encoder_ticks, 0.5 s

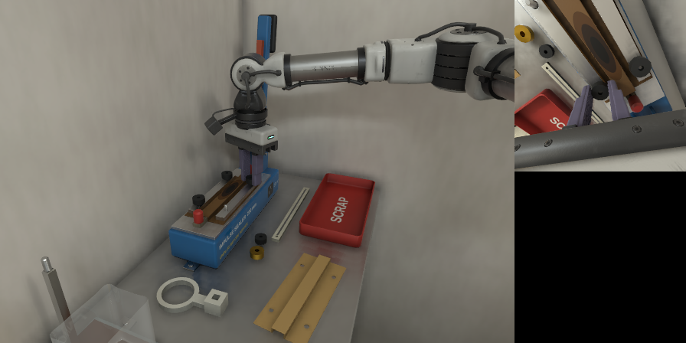R joints 46 95 -97 82 -84 84 -55, 826 -59 96, 0 0 -100, 100 0 0, 24. Torso joints 687. Base. Camera 345 405 428, 64 -64 -43, -71 -71 0
2577,3128,947,2983,1088,3004,1422,24,687,0,0,2048

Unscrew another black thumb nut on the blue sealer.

2576,3116,961,2979,1076,3020,692,14,687,0,0,2048
